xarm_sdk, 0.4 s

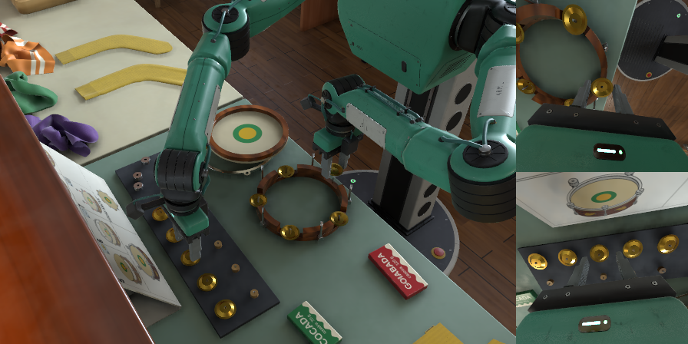R 740 84 55, 6 0 -100, -1 -100 0, 52. L 356 101 67, 0 0 -100, -100 -3 0, 42. Base. Camera 967 675 877, -40 -58 -71, -82 58 -1
right.set_servo_cartesian([739.6, 84.0, 54.7, 180.0, -3.2, -0.4])
right.set_gripper_position(405)
left.set_servo_cartesian([356.2, 101.3, 67.0, -180.0, -0.2, -88.4])
left.set_gripper_position(327)
base.move(0.0, 0.0, 0.0)

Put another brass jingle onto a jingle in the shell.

right.set_servo_cartesian([738.0, 91.4, 50.9, 180.3, -3.3, -0.5])
left.set_servo_cartesian([353.4, 101.2, 49.2, -180.2, -0.3, -88.9])
left.set_gripper_position(267)
base.move(0.1, -0.1, 0.0)
